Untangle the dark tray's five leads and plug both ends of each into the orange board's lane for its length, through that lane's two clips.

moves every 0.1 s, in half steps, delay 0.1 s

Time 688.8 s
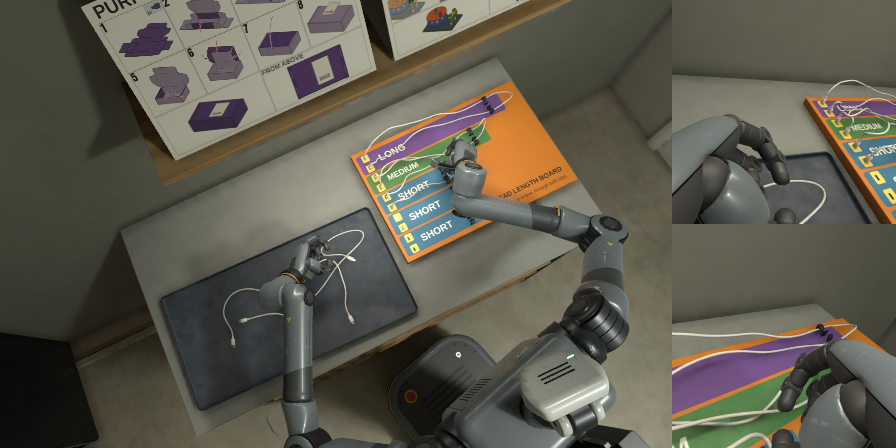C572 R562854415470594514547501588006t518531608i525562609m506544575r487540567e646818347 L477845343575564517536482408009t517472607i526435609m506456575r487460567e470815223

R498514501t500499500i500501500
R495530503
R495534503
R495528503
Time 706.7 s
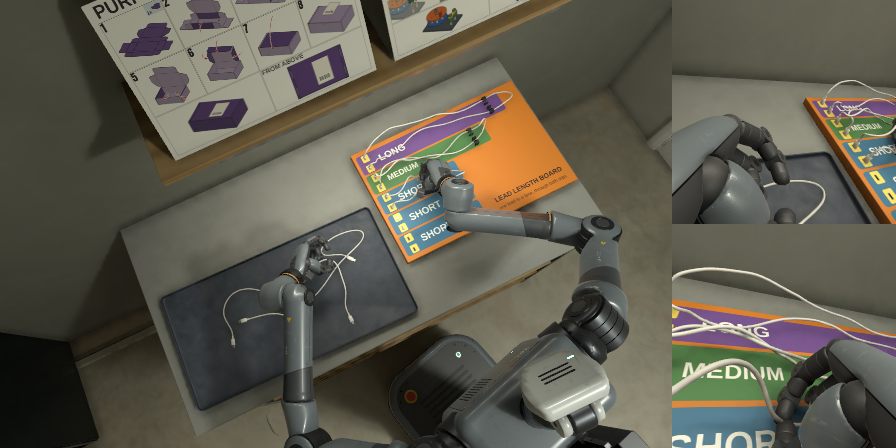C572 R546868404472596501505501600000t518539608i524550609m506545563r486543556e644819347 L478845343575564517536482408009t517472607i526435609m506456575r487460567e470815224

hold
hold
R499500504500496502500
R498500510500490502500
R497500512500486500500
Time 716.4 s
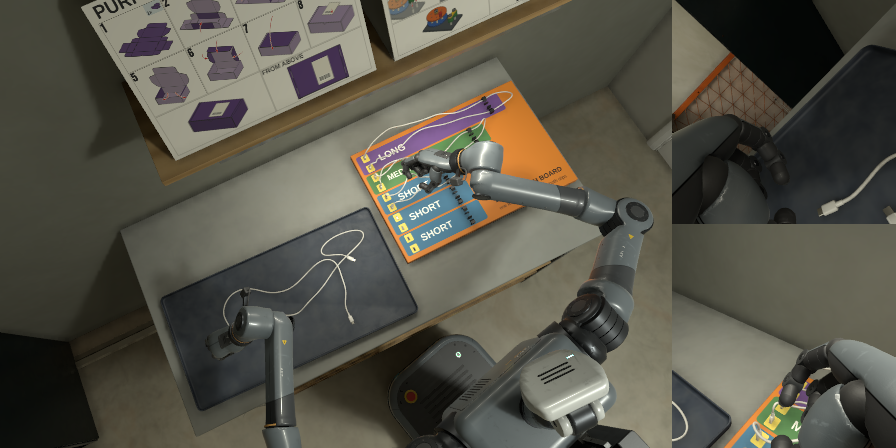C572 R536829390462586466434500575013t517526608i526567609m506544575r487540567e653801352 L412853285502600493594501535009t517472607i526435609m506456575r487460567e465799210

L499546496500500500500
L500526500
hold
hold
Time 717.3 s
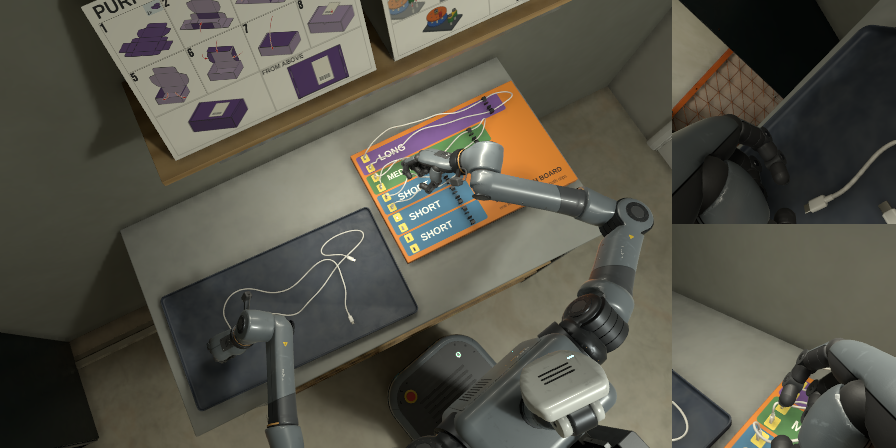C572 R536829389462586466434500575013t517526608i526567609m506544575r487540567e653801352 L410863283501600493593502536009t517472607i526435609m506456575r487460567e466803211

L494532499516500502500t500499500i500501500m500500499r500500499
L494534499516498504500m500500501r500500501
L498532501512498503500m500500501r500500501e504506491
L500528502
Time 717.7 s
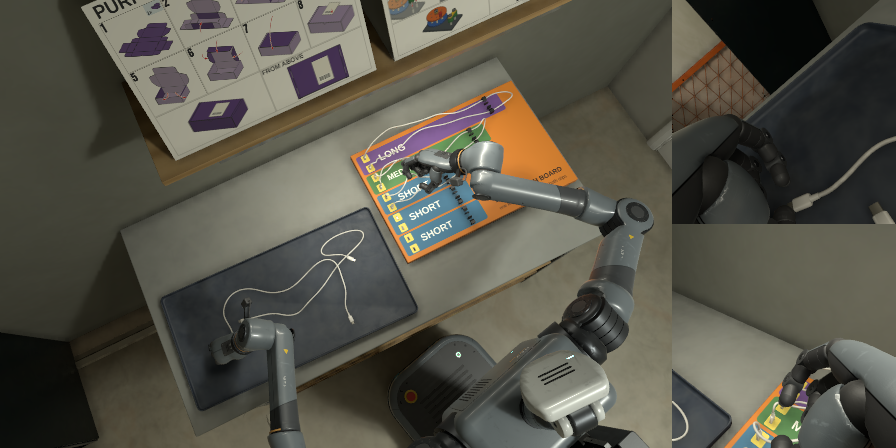C572 R536829389462586466434500575013t517526608i526567609m506544575r487540567e653801352 L409868283500600502593499536007t517470607i525437608m506456574r487460566e467805208

L500520502
hold
hold
Lt500501501
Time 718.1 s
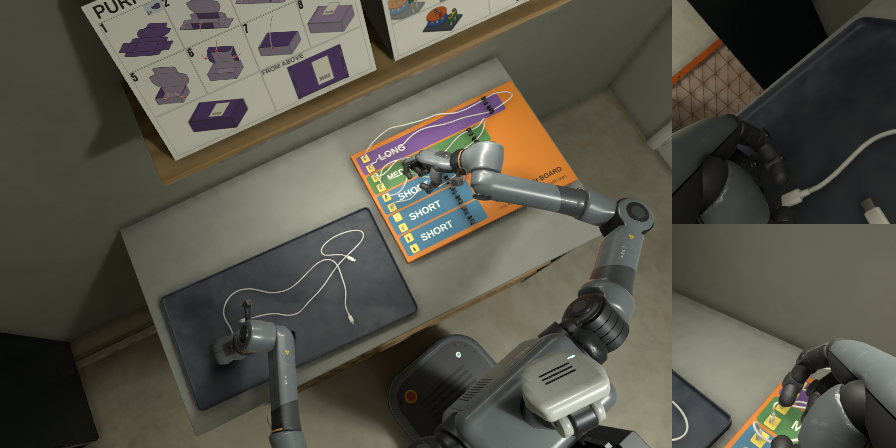C572 R536829389462586466434500575013t517526608i526567609m506544575r487540567e653801352 L409872284499600505593499536007t517470607i525437608m506456575r487460567e467806208

Li500499501
Lt500496501i499504501
L500504498
L500504498
Lt500497500i499505500
L502502499i499505500
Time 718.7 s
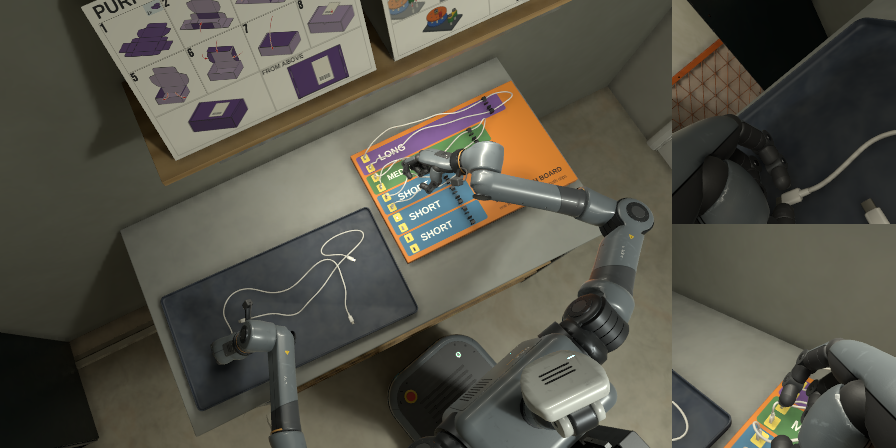C572 R536829389462586466434500575013t517526608i526567609m506544575r487540567e653801352 L409872284499600505593499536002t517467608i525440609m506456575r487460567e467806208

Lt500498500i499505500
Lt500500499i500501499
Lt501496497i500505496m500500498r500500498
L500502500t501491495i499508494m500500497r500500497
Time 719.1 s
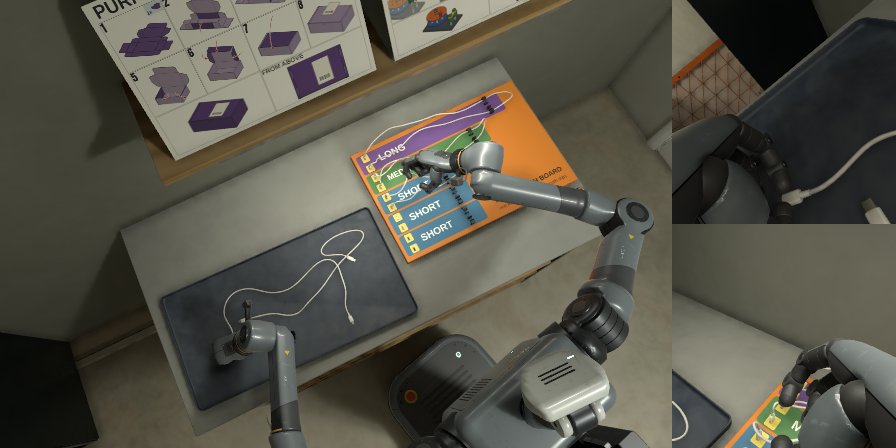C572 R536829389462586466434500575013t517526608i526567609m506544575r487540567e653801352 L409872284499600505593499536000t517466608i525444609m506456575r487460567e467806208

L500500500t501490495i499509494m500500497
Lt501489496i499510495m500500497r500500497
Lt502489496m500500497r500500497
Lm500500497
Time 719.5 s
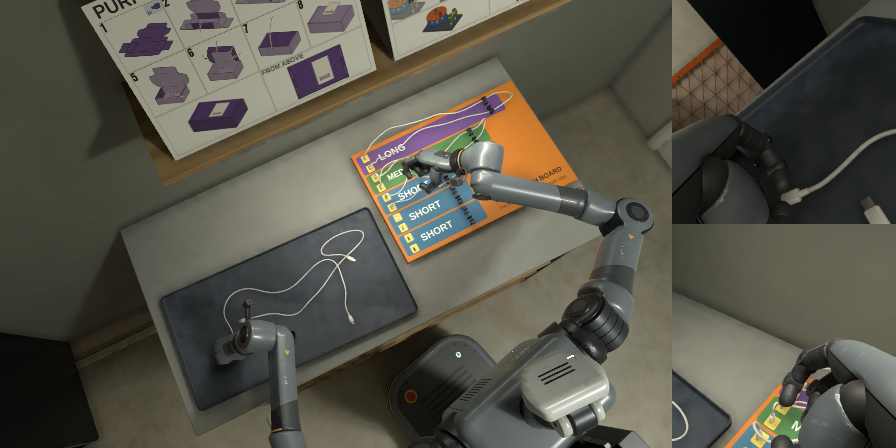C572 R536829389462586466434500575013t517526608i526567609m506544575r487540567e653801352 L409872284499600504593499536000t517466607i525444608m506456572r487460563e467806208

Lm500500497r500500497
hold
L500488500m500500497r500499497
L500466500
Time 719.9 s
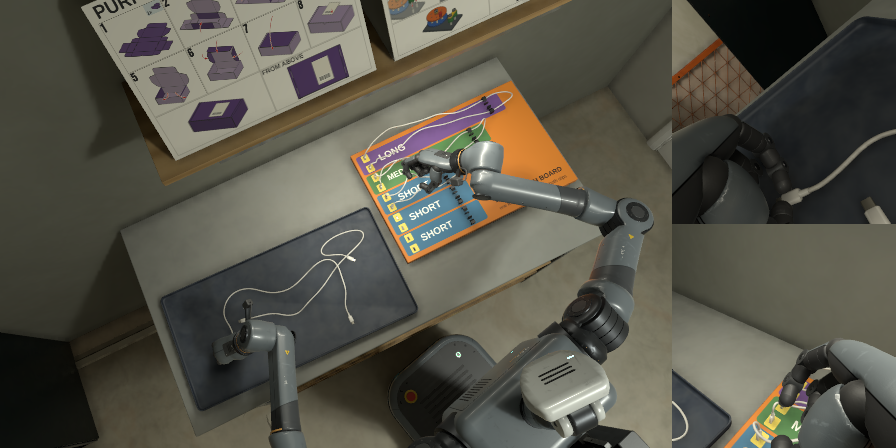C572 R536829389462586466434500575013t517526608i526567609m506544575r487540567e653801352 L409872284499600504593499536000t517465607i525444609m506456568r487460560e467806208

L501446502
L505438503500502500500i499511493m500499498r500499498
L512430509505508497500
L520420519512516493500
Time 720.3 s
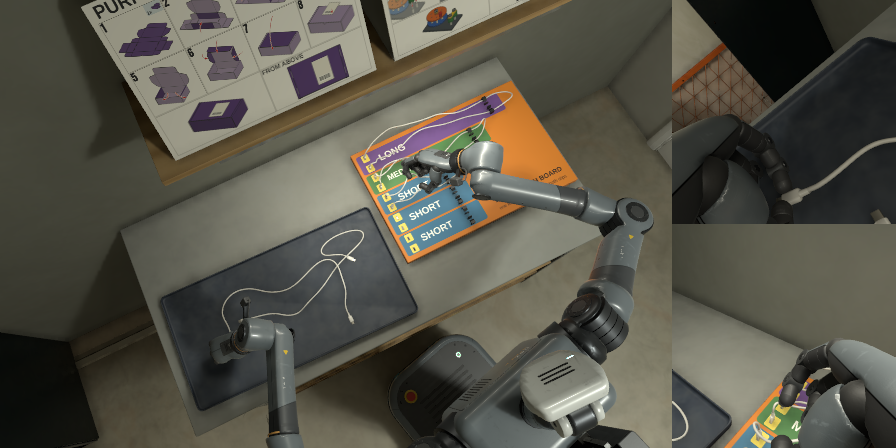C572 R536829389462586466434500575013t517526608i526567609m506544575r487540567e653801352 L409862284499600505593499536000t517465607i525444609m506456565r487458558e466802206

L531412526514524491500e494452472
L538404530517528490500
L543402535519528490500
L550406541519528488500
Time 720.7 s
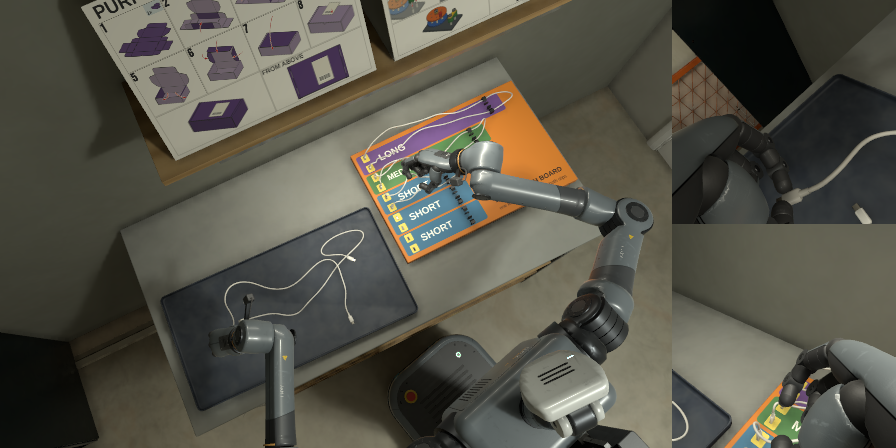C572 R536829389462586466434500575013t517526608i526567609m506544575r487540567e653801352 L416843290507599514598491520000t517465607i525444609m506455564r487458556e465793200

L557416546519530488500
L566426551519530490500
L574440552519528490500
L581452558519526490500
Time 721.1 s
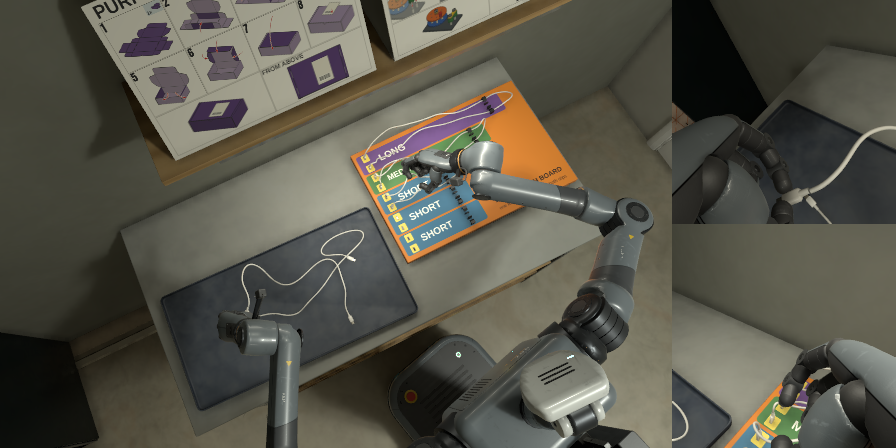C572 R536829389462586466434500575013t517526608i526567609m506544575r487540567e653801352 L429824300518595526598482496000t517465607i525444609m506455564r487458556e465788198

L586464562517526490500e494508523
L590474562517524490500e494512525
L590482562517524490500e495520532
L592492563516524492500e496528536
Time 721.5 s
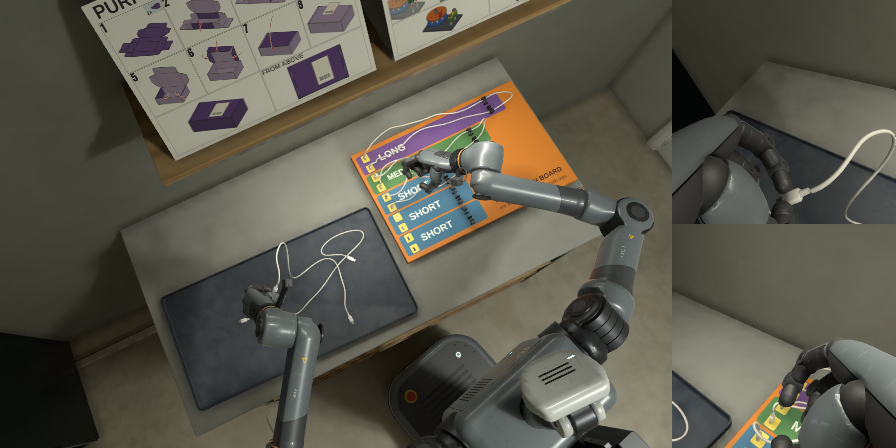C572 R536829389462586466434500575013t517526608i526567609m506544575r487540567e653801352 L448815314531589533594477474000t517465607i525444609m506455564r487458556e464789202

R493498494503494503500 L588500562516524492500
R483498484510486511500 L585508559514524491500
R470494472517476516500 L581516556514522491500
R459494464522468522500 L576522553516522492500
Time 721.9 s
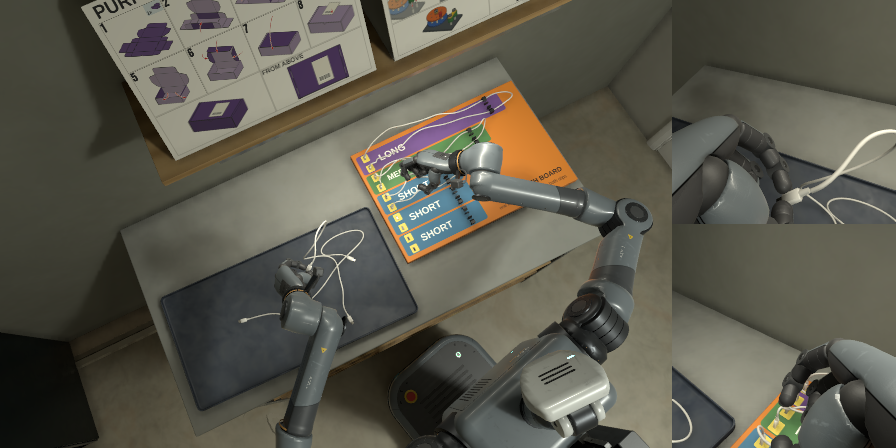C572 R534829388461586467430496572013t517526608i526567609m506544575r487540567e653802352 L468815327543583536586475455000t517465607i525444609m506455564r487458556e464796211

R454494458525464526500 L570528550514520491500
R455494456527462527500 L567536549514520491500
R453492456525462526500 L567540549514520493500
R452492458525460526500 L567544547514520493500
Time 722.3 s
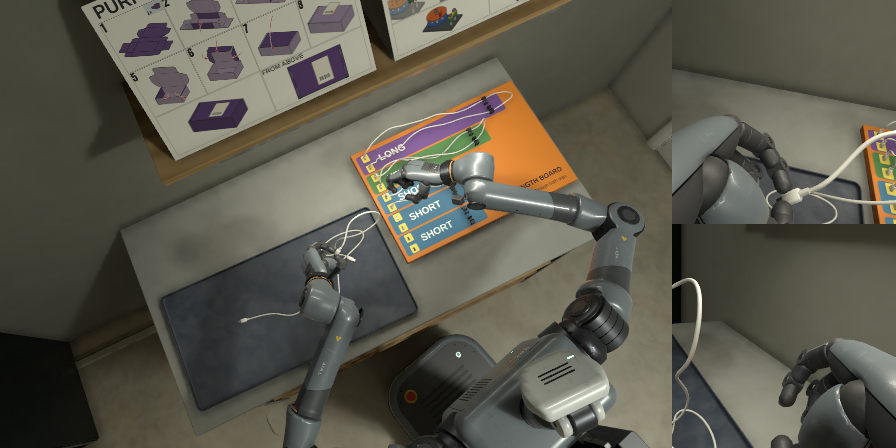C572 R526828381455584471418474552013t517526608i526567609m506544575r487540567e650807351 L483820337552577537577475441000t517465607i525444609m506455564r487458556e466805219

R454494458525462526500 L565544546514520493500e517536531
R456494459525464526500 L563544546514518493500e519534533
R463494466522468522500 L556538540512516493500
R473494475517476516500 L544530531510512494500
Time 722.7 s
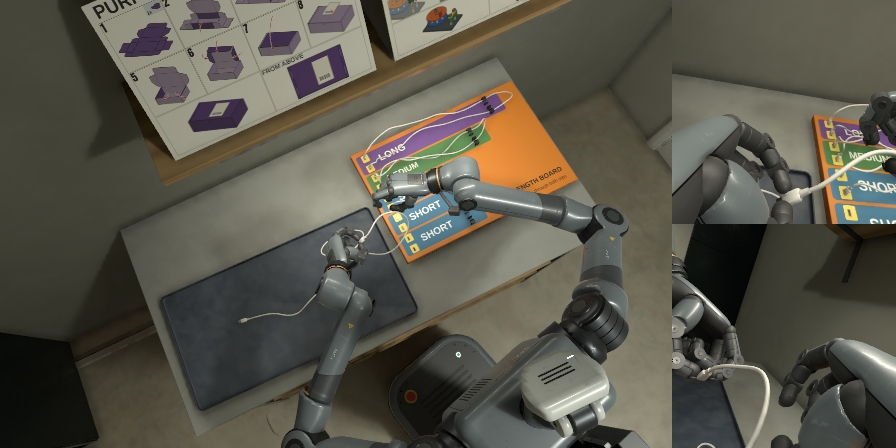C572 R514826371445579473416448516013t517526608i526567609m506544575r487540567e643813351 L500831349563569535564479426000t517465607i525444609m506455564r487458556e470813226

R483496484510486511500 L526520521507508497500
R493500494505494505500 L510508509
hold
L500498498
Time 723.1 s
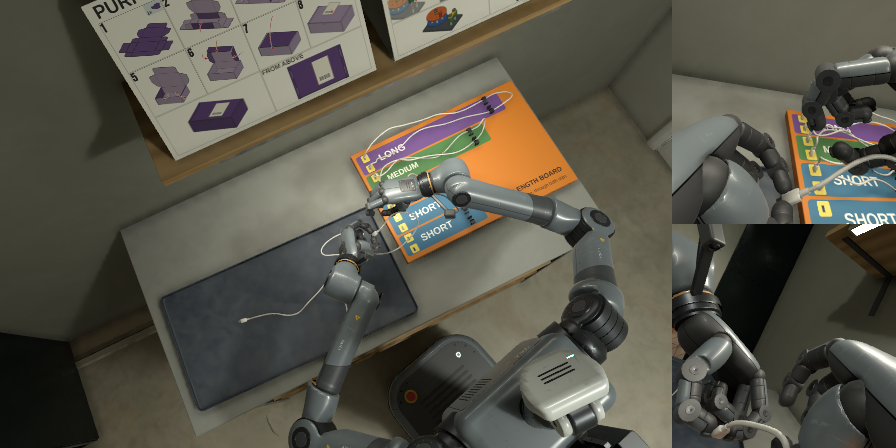C572 R509825367442577473420440501013t517526608i526567609m506544575r487540567e638817351 L506835354567566534558481421000t517465607i525444609m506455564r487458556e472817230

hold
hold
hold
R502500500 L498498500
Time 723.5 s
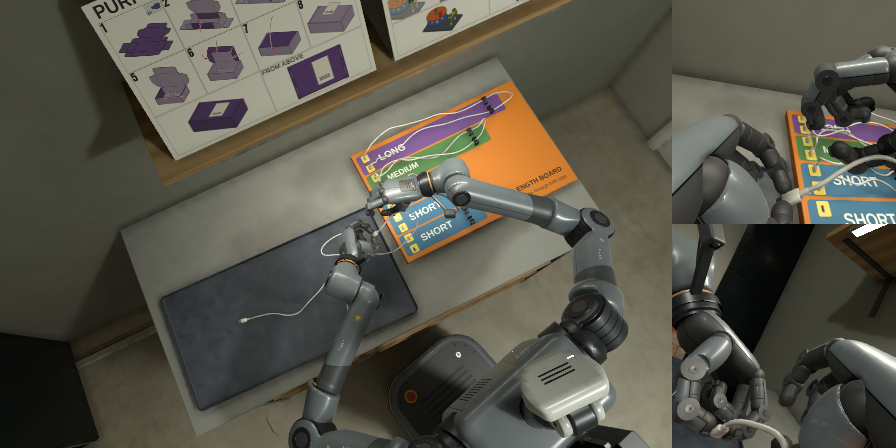C572 R509825367442577473420440501013t517526608i526567609m506544575r487540567e638817351 L507835354567566534559481421000t517465607i525444609m506455564r487458556e472817230

hold
hold
hold
hold
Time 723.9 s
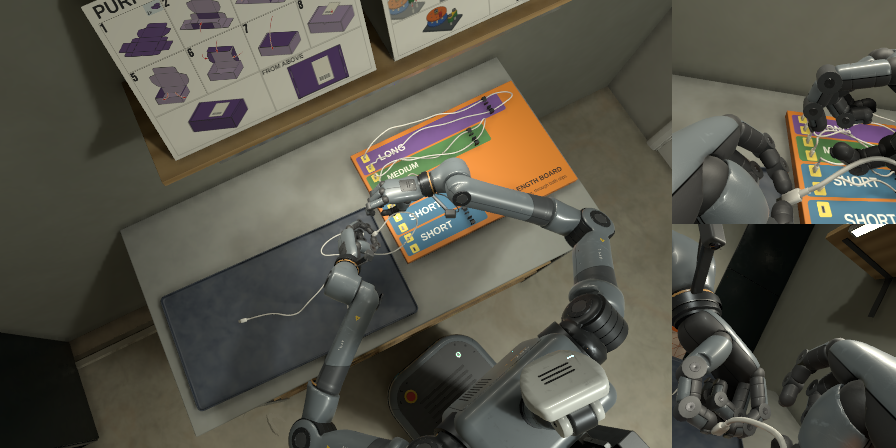C572 R509825367442577473420440501013t517526608i526567609m506544575r487540567e638817351 L506835354567566534559481421000t517465607i525444609m506455564r487458556e472817230

hold
hold
R497510485498498500500t500501500i500499500
R494518472
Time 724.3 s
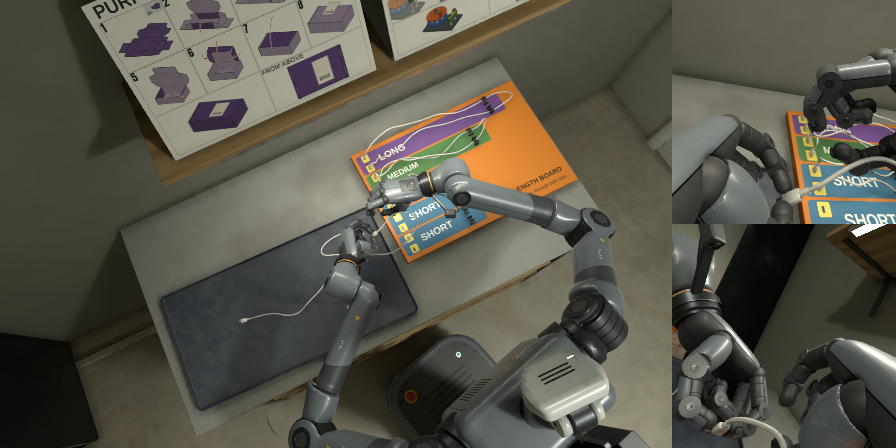C572 R509825367442577473420440501013t517526608i526567609m506544575r487540567e638817351 L506835354567566534559481421000t517465607i525444609m506455564r487458556e472817230

R496518466498498500500
R500514467498498500500
R503512470498498500500
R506508473
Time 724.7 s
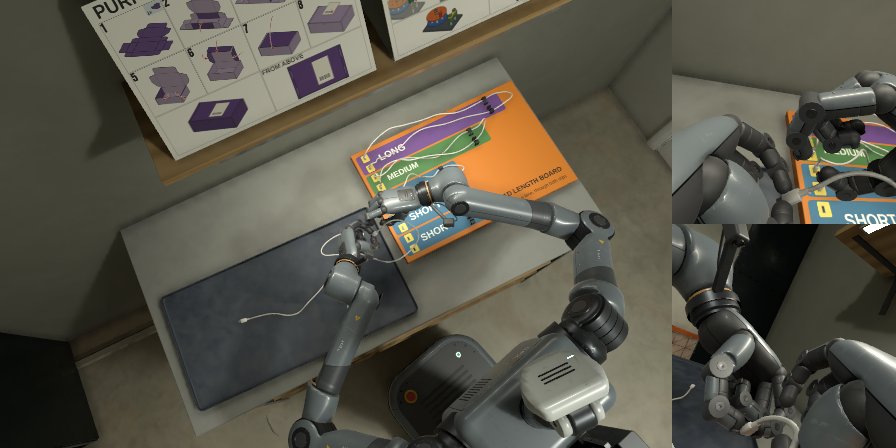C572 R509829361443577471420440501012t517527608i526566609m506544575r487540567e639818350 L506835354567566534559481421000t517465607i525444609m506455564r487458556e472817230

R504504484
R501500494
hold
hold
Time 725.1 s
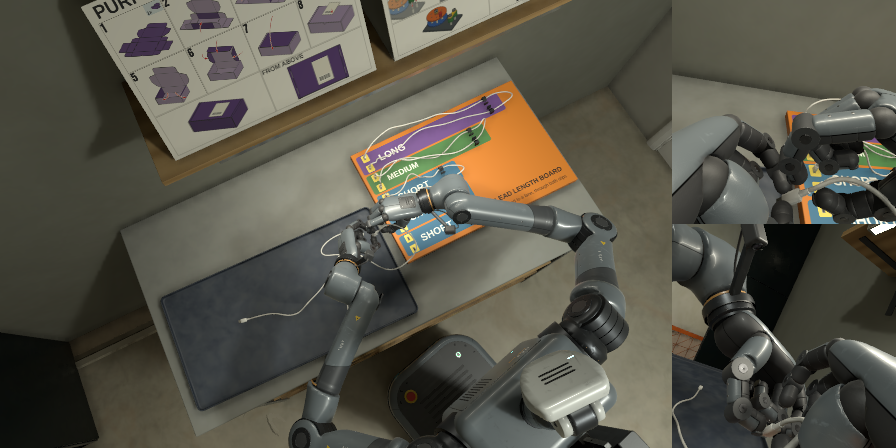C572 R509830357443577470420441501011t517527608i526566609m506544575r487540567e641819349 L506835354567566534559481421000t517465607i525444609m506455564r487458556e472817230

hold
R492506498t500502500i500497500
R485512494t501501499i500499499
R489510495t501506498i500494498m500500498r500500498
Rt500503500i500496500m500500501r500500499
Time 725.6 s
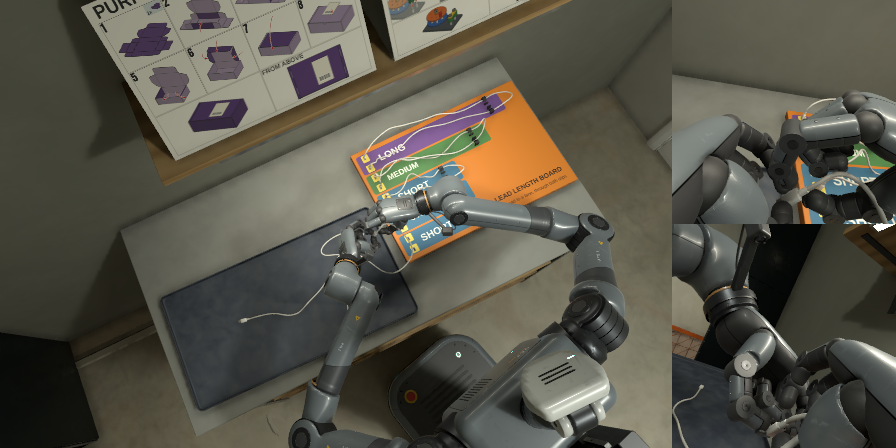C572 R507832356443577470420441501009t517528607i526564608m506544575r487540567e639820349 L506835354567566534559481421000t517465607i525444609m506455564r487458556e472817230

Rt500503501m500500501r500500501
Ri500497501m500500501r500500501
Rt500502500i500496500
Rt500500499i500495501
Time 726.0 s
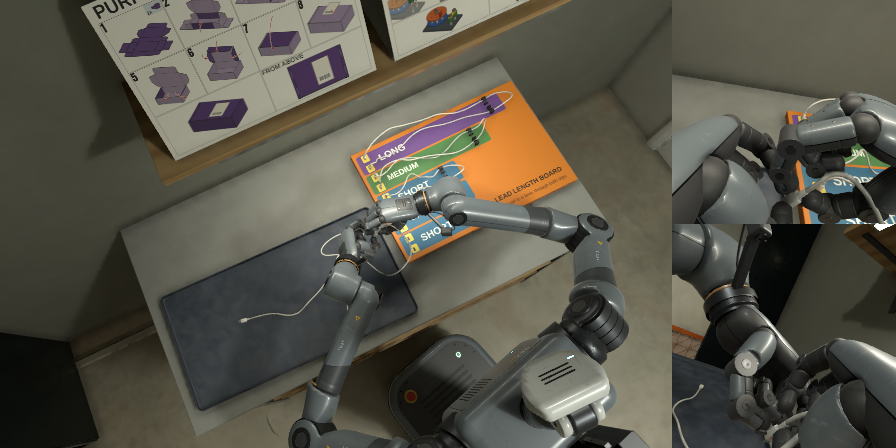C572 R507832356443577470420441501004t517531608i525559609m506544575r487540567e639820349 L506835354567566534559481421000t516465608i525445609m506455564r487458556e472817230

Rt500498499i500495500
Rt500498500i500495500
Ri500495500
Ri500495500
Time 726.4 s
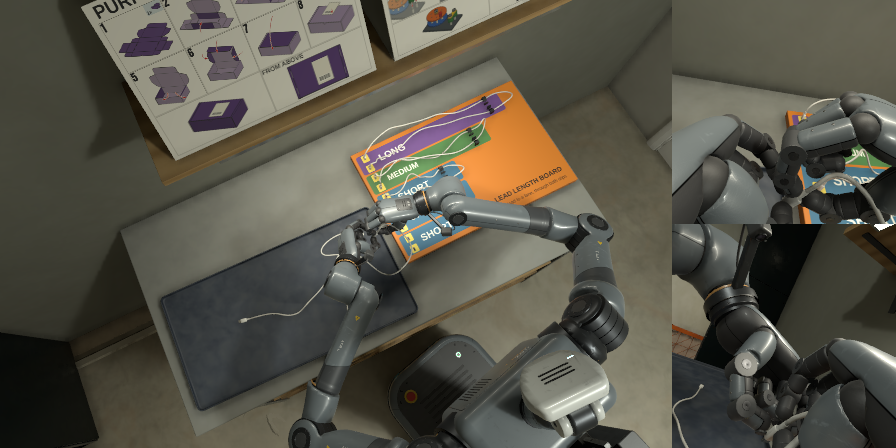C572 R507832356443577470420441501002t517530607i525553609m506544575r487540567e639820349 L506835354567566534559481421000t516465608i525445609m506455564r487458556e472817230

Ri500495499
Rt500503499i500498499
Rt501510496i500493495m500500498r500500498
Rt502516494i499489492m500500497r500500497
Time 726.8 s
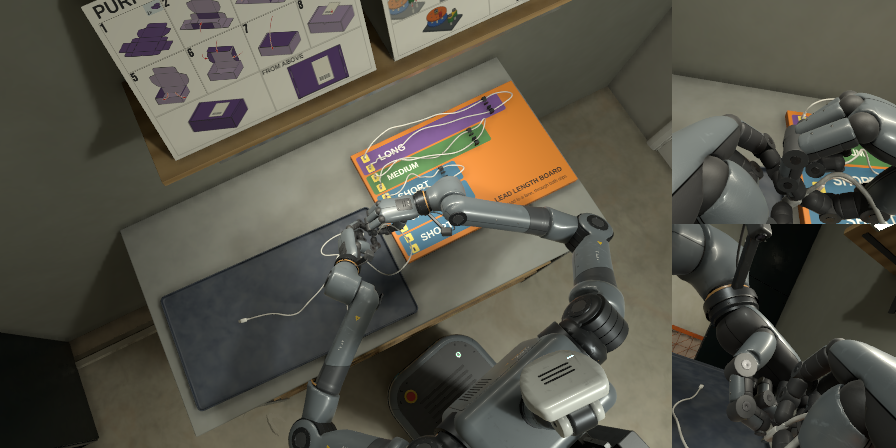C572 R507832356443577470420441501000t517531607i524549609m506544575r487540567e639820349 L506835354567566534559481421000t516465608i525445609m506455564r487458556e472817230

Rt501512496i499491494m500500497
Rm500500497r500500497
Rt502512495i499490493m500500497r500500497
Rm500500497
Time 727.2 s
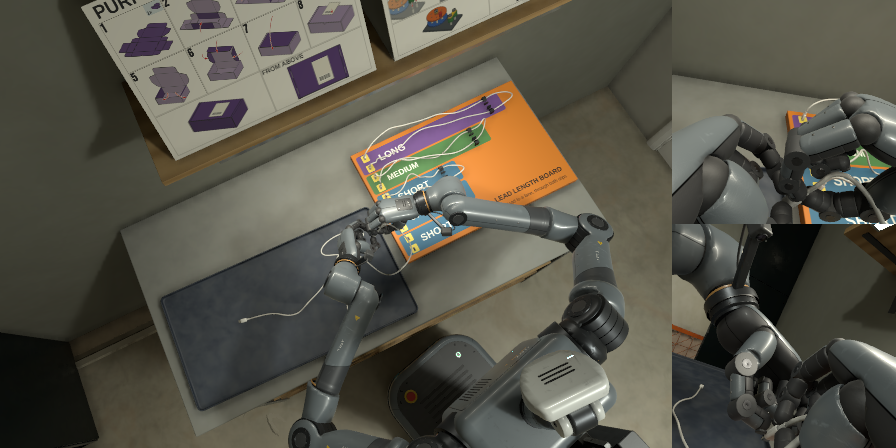C572 R507832356443577470420441501000t516532608i524549609m506544571r487540563e639820349 L506835354567566534559481421000t516465608i525445609m506455564r487458556e472817230

Rt502513495m500500497r500500497
Ri499489492m500500497
Rt503513494m500500497r500500497
Rt503515493i499487490m500500497r500501497
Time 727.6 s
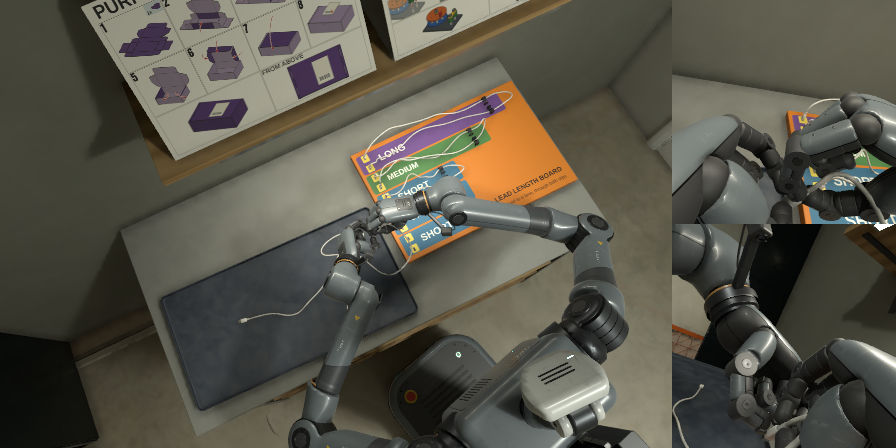C572 R507832356443577470420441501000t516533608i524549609m506544568r487540560e639820349 L506835354567566534559481421000t516465608i525445609m506455564r487458556e472817230

Rt504517492i499486489m500500497
Rt504518491i499484488
Ri499484487m500501498r500501499
Rt505519490r500502499 Lt503492496i499508495m500500499r500499500
Lt501497499i500503499r500499500
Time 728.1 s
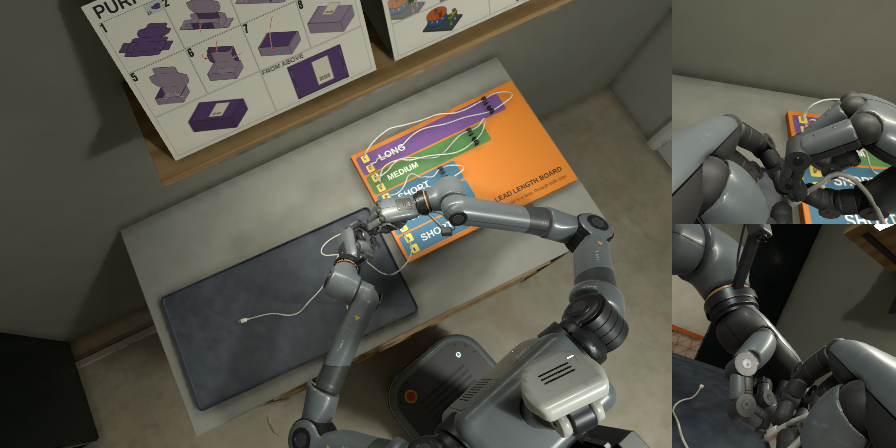C572 R507832356443577470420441501000t515533608i524549609m506545564r487542557e639820349 L506835354567566534559481421000t516465608i525445609m506455564r487458556e472817230

Lt500501500i500499500m500500501r500501500
Lt500502500m500500501r500501500
Lt500503500i500497500
Lt500503500i500497500
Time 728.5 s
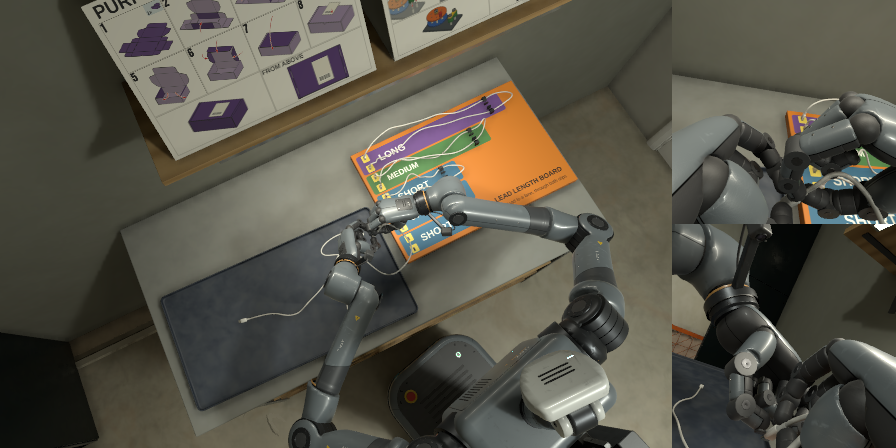C572 R507832356443577470420441501000t515534608i524549609m506545564r486543556e639820349 L506835354567566534558481421000t516466607i525444609m506455565r487458556e472817230

Lt500506500i501493500m500500501r500500502
Lt501504500i501494500m500501505r500501505
Lm500500506r500501507
Li500498500m500500506r500502506
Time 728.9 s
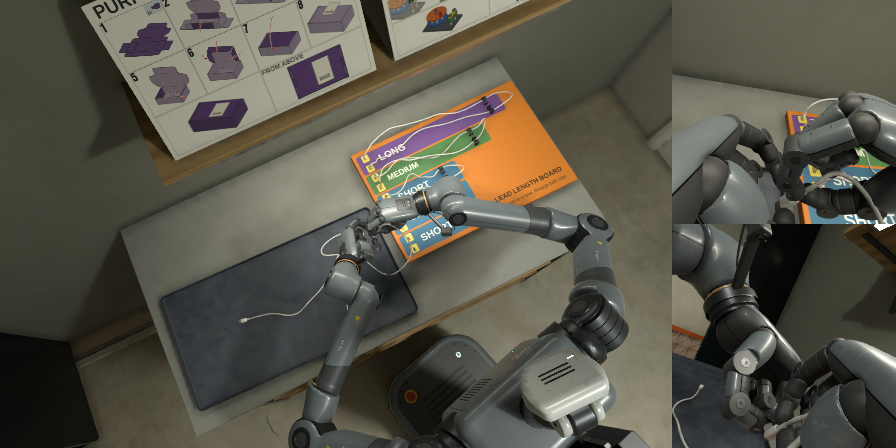C572 R507832356443577470420441501000t515534608i524549609m506545564r486543556e639820349 L506835354567566534559481421008t516472607i525437609m506456567r487459560e472817230

Lm500500505r500501505
Lm500501504
Lr500500502
hold
Lm500500501
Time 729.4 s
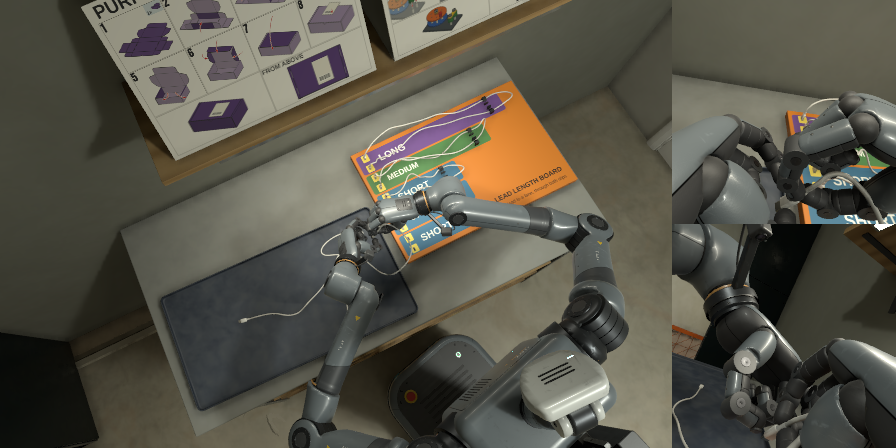C572 R507832356443577470420441501000t515534608i524549609m506545564r486543556e639820349 L506835354567566534559481421009t517472608i526436609m506457574r487460566e472817230

R502500500 L497498497
R518506510 L485486492
R534512522501500496500 L473474485500502500500
R534514531510500482500 L458476480500506500500
R527516535518498465500e500446533 L445492479500514500500
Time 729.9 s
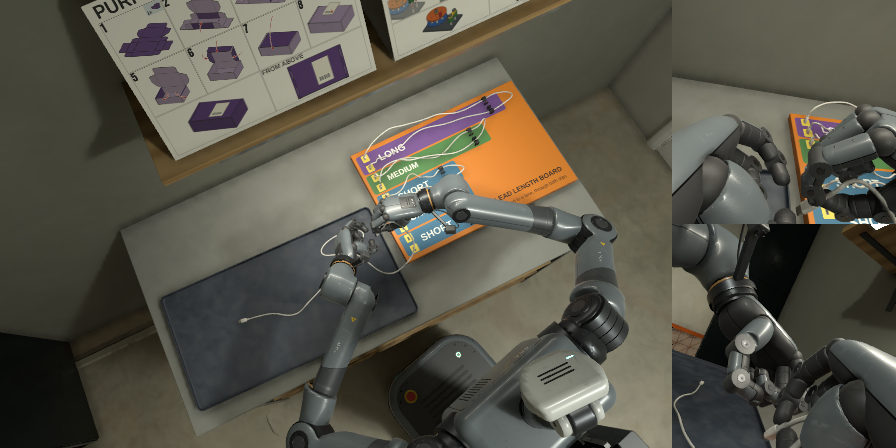C572 R511833359444577471419441501000t515534608i524549609m506545564r486543556e642819348 L503832352567566533558481421009t517472608i526436609m506457575r487460566e471815228

R521520542525498457500e486438540 L433518478502526499500
R520524548526498451500 L427542477502534499500
R520528546526498451500 L427548479502536499500
R519528541526496453500 L433544480502534499500
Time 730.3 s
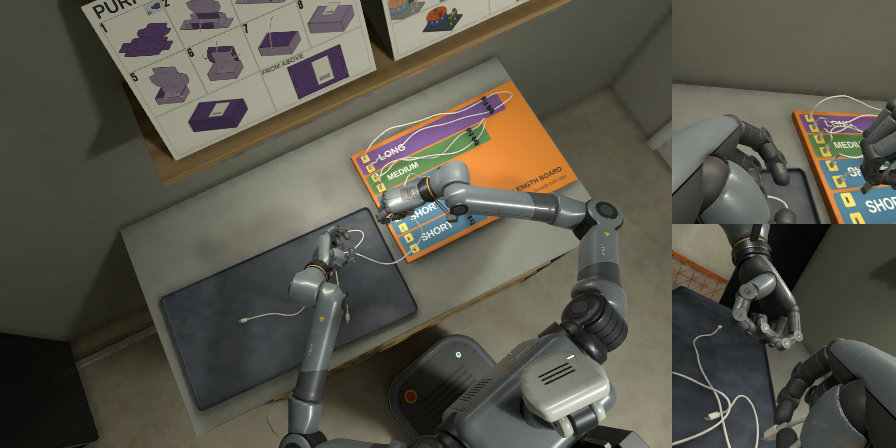C572 R518838368471594484405469492000t515534608i524549609m506545564r486543556e639808355 L490835347572565522543481412009t517472608i526436609m506457575r487460566e468810224

R517530533521498464500 L448532484502528499500
R513530524514498477500 L466524488502520499500
R511538515507500489500 L483512492502512500500
R510542509503500497500
